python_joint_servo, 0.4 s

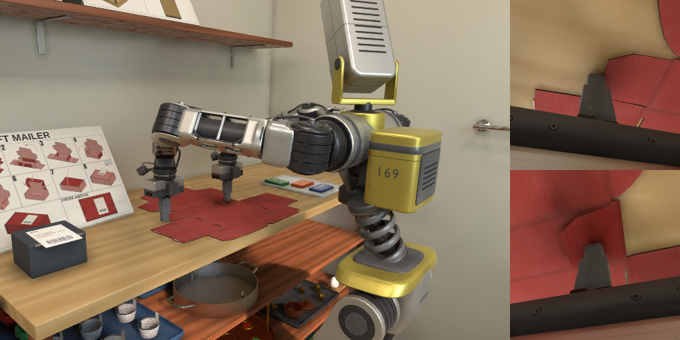R joints 94 13 -114 59 106 -73 43, 557 -93 880, 0 0 -100, 0 -100 0, 0. L joints 97 23 -120 65 -73 70 -142, 557 179 874, 0 2 -100, 1 -100 -2, 0. Torso joints 400. Base. Camera -361 889 1274, 61 -76 -21, -77 -63 3
right.servo_j([1.646, 0.221, -1.986, 1.036, 1.845, -1.271, 0.758])
right.gripper.move(0.000)
left.servo_j([1.700, 0.399, -2.094, 1.137, -1.267, 1.214, -2.482])
left.gripper.move(0.000)
torso.move(0.400)
base.move(0.000, 0.000, 0.000)

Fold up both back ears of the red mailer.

right.servo_j([1.619, 0.208, -1.992, 1.010, 1.842, -1.257, 0.746])
left.servo_j([1.760, 0.373, -2.061, 1.143, -1.225, 1.276, -2.468])
